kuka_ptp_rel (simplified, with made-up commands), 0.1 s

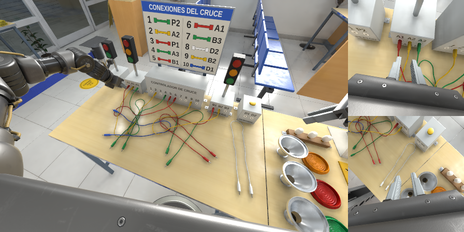R joints 143 71 -124 127 -69 18 -76, 440 -374 298, 30 30 -91, 71 -71 0, 26. L joints 92 49 -110 73 -41 0 -79, 708 426 111, 52 -14 -84, -27 -96 0, 25. Torso joints 728. Base. Camera 124 13 618, 62 10 -78, 16 -99 0

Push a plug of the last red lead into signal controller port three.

R: PTP_REL {A1 0.53, A2 -0.08, A3 0.25, A4 0.15, A5 -0.37, A6 0.45, A7 0.32}
L: PTP_REL {A1 1.14, A2 0.89, A3 -1.12, A4 5.06, A5 0.91, A6 -0.12, A7 -1.62}
SET_torso({t1 -3.1})
